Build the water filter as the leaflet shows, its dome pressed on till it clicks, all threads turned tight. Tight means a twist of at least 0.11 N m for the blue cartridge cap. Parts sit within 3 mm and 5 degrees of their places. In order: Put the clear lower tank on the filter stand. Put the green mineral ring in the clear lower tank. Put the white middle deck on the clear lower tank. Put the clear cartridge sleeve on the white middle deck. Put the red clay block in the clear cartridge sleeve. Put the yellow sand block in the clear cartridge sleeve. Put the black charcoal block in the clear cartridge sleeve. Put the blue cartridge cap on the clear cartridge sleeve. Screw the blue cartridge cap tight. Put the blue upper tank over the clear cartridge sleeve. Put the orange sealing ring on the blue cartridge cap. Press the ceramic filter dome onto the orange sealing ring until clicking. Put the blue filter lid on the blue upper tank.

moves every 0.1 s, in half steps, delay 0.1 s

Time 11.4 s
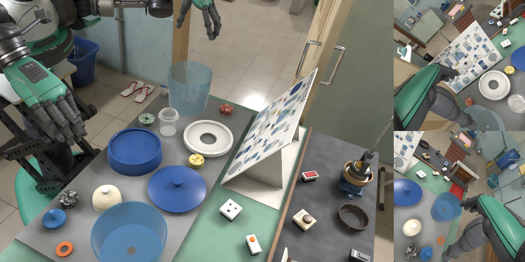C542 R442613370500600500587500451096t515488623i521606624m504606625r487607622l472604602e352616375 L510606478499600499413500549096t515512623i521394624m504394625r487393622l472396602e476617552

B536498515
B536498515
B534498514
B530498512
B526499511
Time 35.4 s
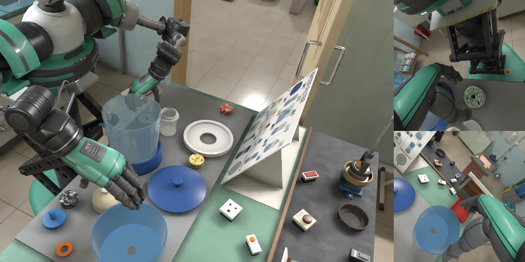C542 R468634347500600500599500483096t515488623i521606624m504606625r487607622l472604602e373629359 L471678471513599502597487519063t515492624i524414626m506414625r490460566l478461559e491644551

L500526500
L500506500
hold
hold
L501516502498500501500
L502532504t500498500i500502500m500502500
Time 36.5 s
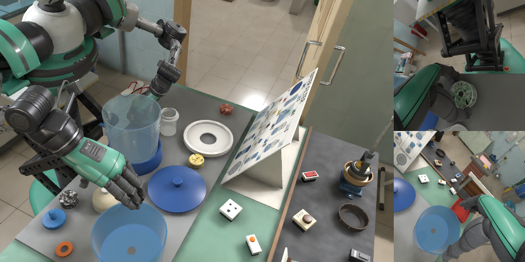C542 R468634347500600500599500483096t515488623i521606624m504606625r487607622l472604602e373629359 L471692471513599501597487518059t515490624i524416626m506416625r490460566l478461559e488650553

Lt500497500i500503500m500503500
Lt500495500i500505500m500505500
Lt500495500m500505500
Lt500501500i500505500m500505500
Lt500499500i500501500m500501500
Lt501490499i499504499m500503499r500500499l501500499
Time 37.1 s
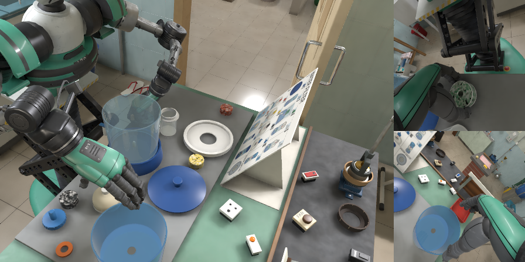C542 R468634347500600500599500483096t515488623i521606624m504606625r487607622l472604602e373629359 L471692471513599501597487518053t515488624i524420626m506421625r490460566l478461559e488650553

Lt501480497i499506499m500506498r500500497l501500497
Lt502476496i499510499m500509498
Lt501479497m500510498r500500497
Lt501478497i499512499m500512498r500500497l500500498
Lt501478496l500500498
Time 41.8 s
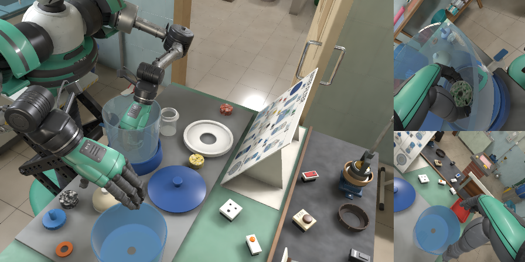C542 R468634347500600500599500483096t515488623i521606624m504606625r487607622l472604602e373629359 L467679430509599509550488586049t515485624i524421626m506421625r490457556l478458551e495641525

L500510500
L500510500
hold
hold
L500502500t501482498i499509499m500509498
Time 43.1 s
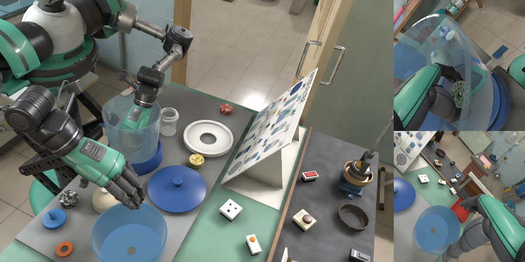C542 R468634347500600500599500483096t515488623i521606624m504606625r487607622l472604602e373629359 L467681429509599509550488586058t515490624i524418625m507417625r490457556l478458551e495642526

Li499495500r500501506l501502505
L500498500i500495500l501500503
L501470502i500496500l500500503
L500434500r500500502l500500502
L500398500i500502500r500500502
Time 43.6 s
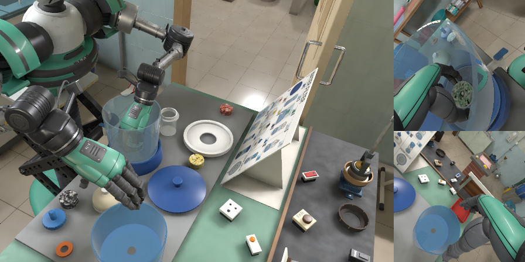C542 R468634347500600500599500483096t515488623i521606624m504606625r487607622l472604602e373629359 L467677430509599509550488586062t515491624i524412625m507415625r490459563l478460557e495641526

L498378501i500503500r500500502l501500501e511440482
L498376501i500503500l501500501e510436480
L503388501r500501501
L512418503
L525446506t500502500i500498500m500498500l500501501
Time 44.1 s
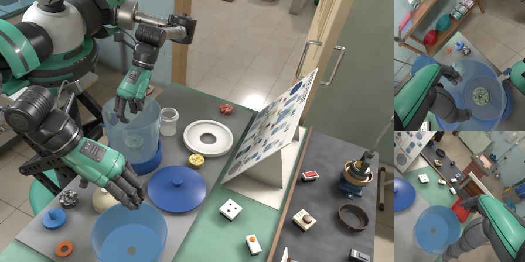C542 R468634347500600500599500483096t515488623i521606624m504606625r487607622l472604602e373629359 L467646430509599509551488585061t515491624i523415625m507415625r490460565l479460559e497627521

L560464516499502503500
L595470529497508503500
L616486541494514505500
L623504547493520508500
L616538541491524509500
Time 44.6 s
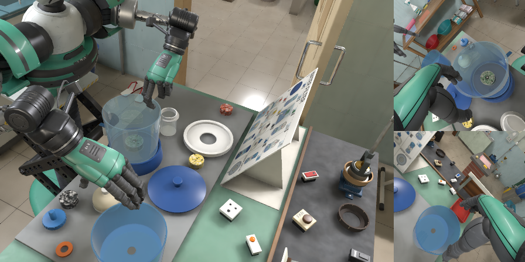C542 R468634347500600500599500483096t515488623i521606624m504606625r487607622l472604602e373629359 L489639437506600504557493582064t515493624i523413625m507414625r490460566l478461560e498625526

L603570532491524509500
L584596520493524510500
L568612513493524510500e491538491
L549626506494518507500e490540487
L533626500495510504500e489542485
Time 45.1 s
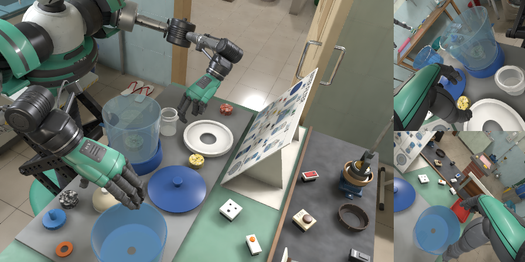C542 R468634347500600500599500483096t515488623i521606624m504606625r487607622l472604602e373629359 L513662443495600496574506567064t515493624i523413625m507414625r490460566l478461560e497635530

L518608501498506501500
L509580500
L502544499
L498516501
hold
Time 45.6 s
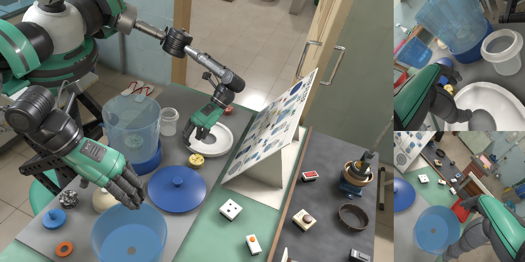C542 R468634347500600500599500483096t515488623i521606624m504606625r487607622l472604602e373629359 L516684443494600495576508564064t515493624i523413625m507414625r490460566l478461560e494644527

L500498500
hold
L500500500
L498516501
L498534501
L497542499
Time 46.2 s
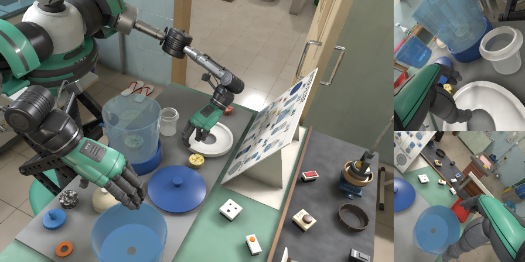C542 R468634347500600500599500483096t515488623i521606624m504606625r487607622l472604602e373629359 L516687443494600495576508564064t515493624i523413625m507414625r490460566l478461560e494644527

L500538500
L500522500
hold
Lt500494500i500505500m500505500
Lt500489500i500511500m500511500
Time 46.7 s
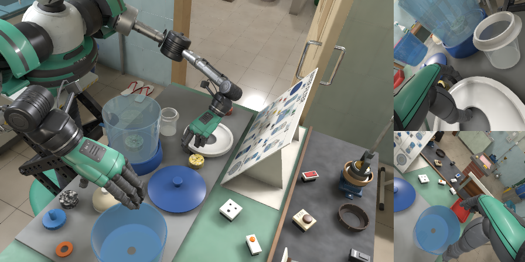C542 R468634347500600500599500483096t515488623i521606624m504606625r487607622l472604602e373629359 L516693443495600495576507565065t515493624i523413625m507414625r490460566l478461560e493647526

Lt501495500i500502500m500502500
Lt501485499i500505500m500504499r500500498l501499498
Lt502476497i499508499m499508498r500500497
Lt502470494i499513498m499513496l501499497
Lr500500497
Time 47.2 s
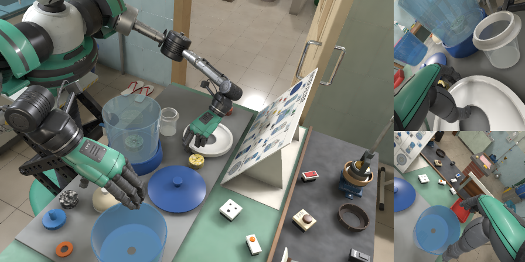C542 R468634347500600500599500483096t515488623i521606624m504606625r487607622l472604602e373629359 L516693443495600495576507565052t515487624i523420625m506419625r490460564l479460558e493647526

Lt502470494i499515498m500515497r500500497l501500498
Lm500515497l500500498
Lr500500497l500500498
Ll500500498
L498490501
L500464500r500499498l500499498
L501430497e511470504
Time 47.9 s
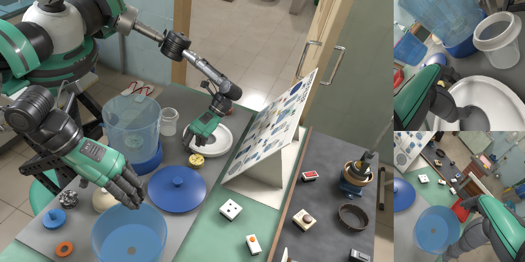C542 R468634347500600500599500483096t515488623i521606624m504606625r487607622l472604602e373629359 L516692443495600495576507565051t515487624i523421625m506420625r490460559l479460554e493647527

L498400496500496500500e515458504
L497382493502488499500r500499499l500499498e515456504
L493376485500480500500e514456502
L486380480500476500500e513456500
L474382472500472500500r500499499e511456499
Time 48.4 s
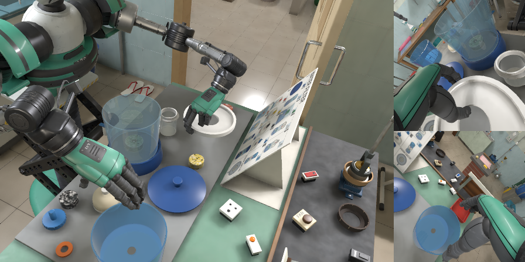C542 R468634347500600500599500483096t515488623i521606624m504606625r487607622l472604602e373629359 L516666441495600495571507571051t515487624i523421625m506420625r490459557l478459551e496637528

L457394465501470502500
L437406459500470500500
L419426454500470500500
L404450450500468500500
L392474448500470500500e501480484
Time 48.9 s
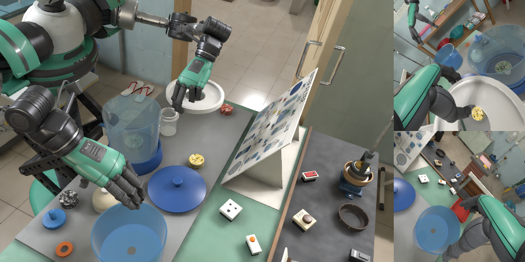C542 R468634347500600500599500483096t515488623i521606624m504606625r487607622l472604602e373629359 L502639431497600494549507587051t515487624i523421625m506420625r490458556l478458551e498627527

L388492453501474502500
L388508457501480502500
L388520462
L404526469500496500500
L434526482
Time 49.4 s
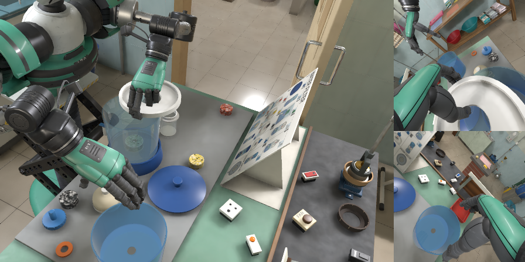C542 R468634347500600500599500483096t515488623i521606624m504606625r487607622l472604602e373629359 L472638419498600495530505595051t515487624i523421625m506420625r490458556l478458551e498625519

L463520491
hold
hold
hold
hold
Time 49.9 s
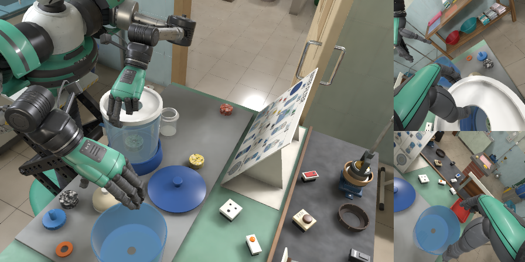C542 R468634347500600500599500483096t515488623i521606624m504606625r487607622l472604602e373629359 L463643416498600495529505595051t515487624i523421625m506420625r490458556l478458551e497626516

L500502500
L500506500
L500510500
L501510502502500499500
L501510502
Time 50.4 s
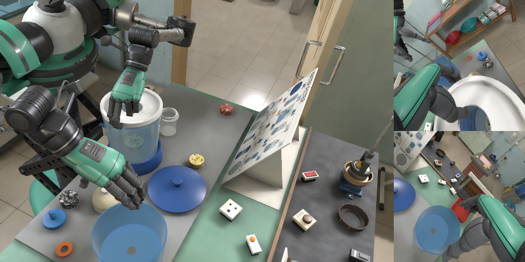C542 R468634347500600500599500483096t515488623i521606624m504606625r487607622l472604602e373629359 L463644416498600495529505595051t515487624i523421625m506420625r490458556l478458551e497627516

L500510500
L500510500
L498510501
L498510501
L500506500
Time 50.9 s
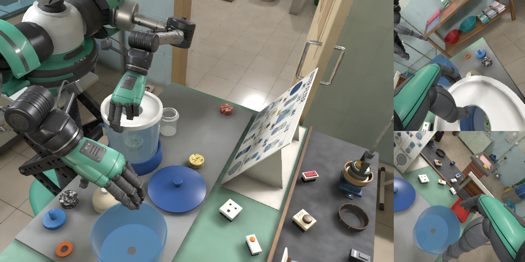C542 R468634347500600500599500483096t515488623i521606624m504606625r487607622l472604602e373629359 L463647416498600496529505596051t515487624i523421625m506420625r490458556l478458551e496628516

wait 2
L500500500t501471494i499514498m500513497r499499500
Lt501479497i499510499m500510498r500499500
Lt500493500i500503500m500503500r500500499
Lt500501500i500499500m499500500r500501500
Lt500501500i500499500m500499500
Lt500501500i500498500m500498500
Lt500502500i500498500m500498500
Lt500505500i500495500m500495500r500500501l500501501
L500498500t500504500i500496500m500496500r500501502l500501503
Lt500502500i500498500m500498500r500501506
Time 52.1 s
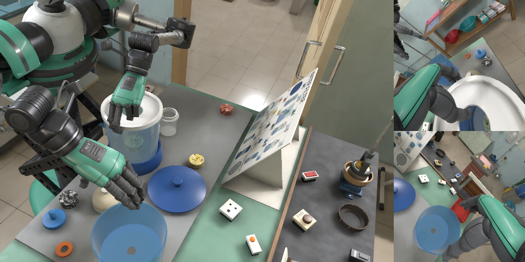C542 R468634347500600500599500483096t515488623i521606624m504606625r487607622l472604602e373629359 L463648416498600496529504596059t515491625i523417625m506416625r490458556l478459551e496628516

Lr500501504l501501506
L500494500t500499500l501500504
L500474500r500500502l500500502
L502452504i500499500l500500502
L509446516m500499500r500500502e503470507
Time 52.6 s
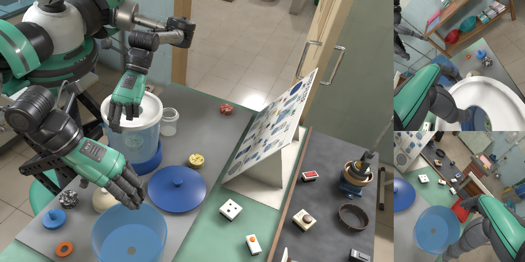C542 R468634347500600500599500483096t515488623i521606624m504606625r487607622l472604602e373629359 L463645416498600496529505596063t515493625i523415625m506414625r490459562l478460557e496627516

L522452529500498500500r500500502
L548458555502490499500r500500502l501500501
L567462579502482499500r500500502
L579474594502474499500r500500502l500501501
L579490600504468500500l500501501
